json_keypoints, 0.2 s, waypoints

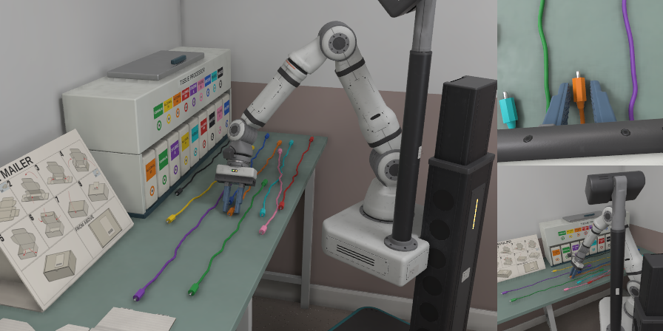R 323 406 15, -24 45 -86, 87 49 0, 24. Base. Camera -762 1444 713, 65 -67 -35, -71 -70 0
{"arm": {"points": [352.3, 352.7, 118.7, 303.6, 395.5, 15.4, 342.4, 417.1, 15.5]}, "base": [0.0, 0.0, 0.000]}

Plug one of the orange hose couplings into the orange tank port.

{"arm": {"points": [351.9, 353.6, 117.1, 314.0, 401.4, 13.2, 331.9, 411.4, 13.3]}}
